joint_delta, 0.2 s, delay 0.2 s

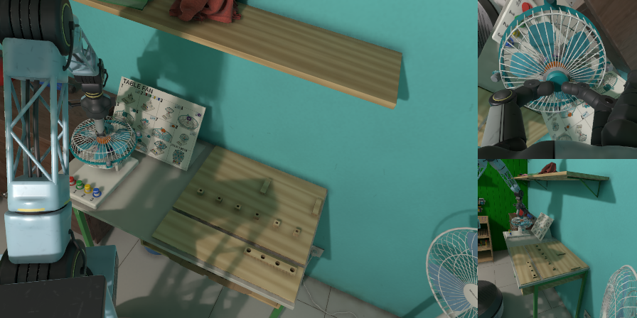R joints 5 33 3 106 -2 35 -8, 733 -23 236, 11 1 -99, 99 11 11, 11, tips 0 -17 155, 30 124 157, 0 17 159, -30 125 157. Torso joints 569. Camera -314 -245 1151, 67 -22 -71, -18 -97 14

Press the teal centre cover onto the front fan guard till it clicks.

R500499500502500497500517t500487507i500500499m500507502r500499500 T499
